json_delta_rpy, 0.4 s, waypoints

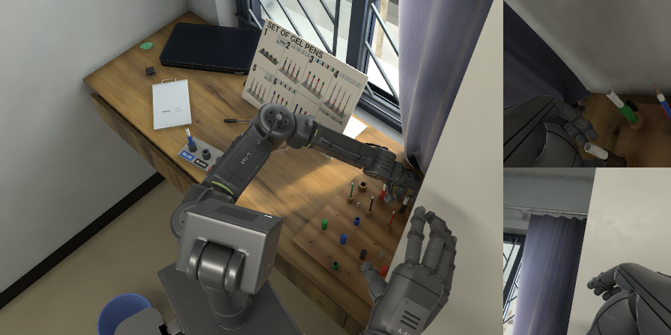R 237 -122 1640, 53 74 -42, 65 -3 76, 81, tips 13 -10 103, 18 89 104, 3 90 105, -11 90 102, -24 88 86. L 637 160 993, 0 0 -100, -94 35 0, 19, tips 12 -23 105, 20 -55 106, 5 -55 105, -8 -33 55, -18 -33 50. Base. Camera 5 -276 2165, 22 53 -82, 87 -49 -8

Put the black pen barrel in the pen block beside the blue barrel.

{"right": {"position": {"x": -0.2, "y": -0.2, "z": 0.0}, "thumb": {"thumb_x": -0.1, "thumb_y": 0.0, "thumb_z": 0.0}}, "left": {"position": {"x": -0.2, "y": 0.1, "z": -12.1}, "rotation": {"roll": 0.0, "pitch": 0.1, "yaw": -0.1}, "grip": 0.25, "thumb": {"thumb_x": 0.3, "thumb_y": 0.4, "thumb_z": -0.8}, "index": {"index_x": 0.0, "index_y": 0.1, "index_z": 0.0}, "middle": {"middle_x": 0.0, "middle_y": -0.1, "middle_z": 0.7}, "ring": {"ring_x": 0.0, "ring_y": -0.1, "ring_z": -0.3}, "little": {"little_x": 0.2, "little_y": 0.0, "little_z": 0.1}}, "base": {"forward": 0.1, "left": 0.0, "turn_left": 0.0}}
